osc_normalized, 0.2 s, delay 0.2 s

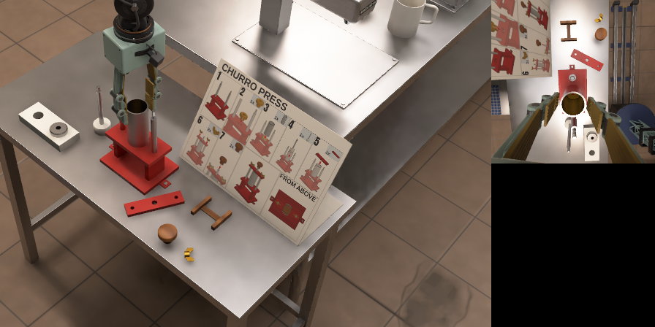R 675 -543 215, -1 0 -100, -98 18 1, 70. Camera -234 -1518 1514, 55 38 -75, 64 -77 8

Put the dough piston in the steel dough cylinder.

[-0.002, 0.041, 0.094, 0.000, 0.000, 0.000, 0.24]
